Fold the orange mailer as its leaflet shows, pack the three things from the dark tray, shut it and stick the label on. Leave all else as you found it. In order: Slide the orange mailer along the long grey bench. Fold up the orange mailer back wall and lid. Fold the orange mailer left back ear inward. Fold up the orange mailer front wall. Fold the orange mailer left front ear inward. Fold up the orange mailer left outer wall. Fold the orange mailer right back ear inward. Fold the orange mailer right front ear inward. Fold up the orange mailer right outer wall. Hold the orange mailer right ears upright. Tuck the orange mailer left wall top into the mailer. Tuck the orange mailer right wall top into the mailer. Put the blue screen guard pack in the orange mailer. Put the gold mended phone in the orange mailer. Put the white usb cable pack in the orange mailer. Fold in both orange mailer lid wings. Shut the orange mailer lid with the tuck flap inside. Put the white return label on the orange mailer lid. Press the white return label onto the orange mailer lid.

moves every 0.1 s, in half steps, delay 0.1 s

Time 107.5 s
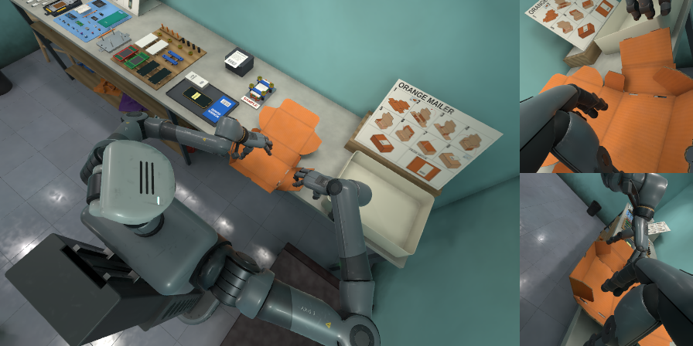C564 R562702335499599516421490560077t517500625i528592627m506595625r483596621e569655228 L515714375503600503406504465096t517513622i529394623m506393624r482393621e405689383

R505488546t500504500i500497498m500495500r500496500 L489508453504440493500
R504498555496500500500t500505500i500500499m500495500r500496500 L490520456501442498500e550538470
R507506563493498501500t500505500i500496500m500495500r500496500 L493536462496448503500e549536468
R507510570490498501500t500505500m500495500r500496500 L499560481490466506500e529530472
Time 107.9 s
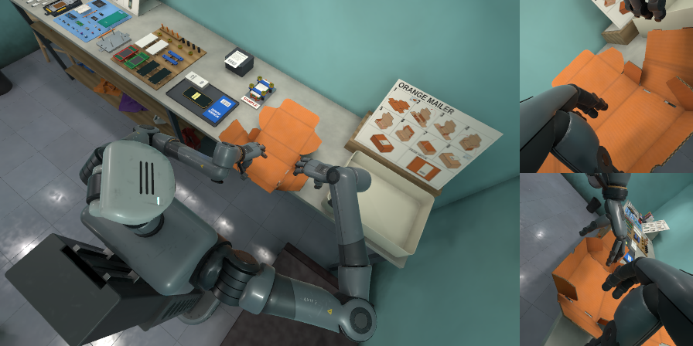C564 R563700345502599515420492560072t517501624i528591625m506590624r483591621e572660238 L512716365506600507431509428096t517513622i529394623m506393624r482393621e412699376

R508514573489498503500t500505500m500495500r500496500 L504578500484486512500e506520481
R505514574489498503500t500505500i500496500m500496500r500495500 L504578509487498511500e495512488
R505514574489498503500t499504500i500496500m500495500r500495500 L504566509492502507500
R505516574489498503500t499504500i500496500m500496500r500495500 L502550505
